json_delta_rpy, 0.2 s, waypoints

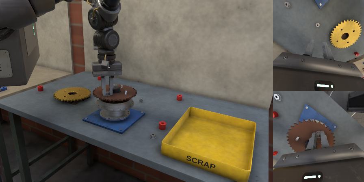R 383 30 141, 0 0 -100, -100 1 0, 16. L 422 318 183, 0 0 -100, -99 14 0, 30. Base. Camera 246 -795 471, 28 89 -36, 96 -29 3

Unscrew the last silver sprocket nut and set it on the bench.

{"right": {"position": {"x": 0.0, "y": 0.3, "z": 0.6}, "rotation": {"roll": 0.0, "pitch": 0.0, "yaw": 29.5}, "grip": 0.00}, "left": {"position": {"x": -0.1, "y": 0.0, "z": 0.1}}, "base": {"forward": 0.1, "left": 0.0, "turn_left": 0.0}}
